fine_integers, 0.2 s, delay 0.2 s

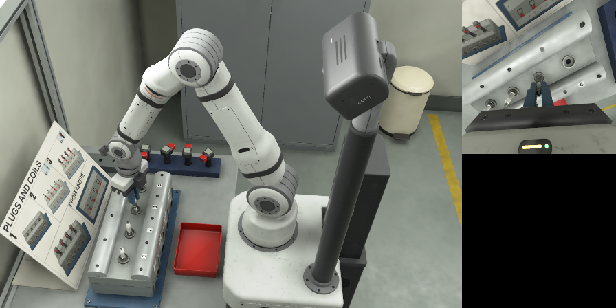R 450 -87 172, 1 0 -100, -43 -90 0, 9. Base. Camera 131 856 1341, 3 -70 -71, -100 -7 2
44973,-8733,17175,-30632,6948,-81,868,0,0,0

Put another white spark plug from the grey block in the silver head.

45062,-8803,15279,-30644,6954,-111,0,6,0,0
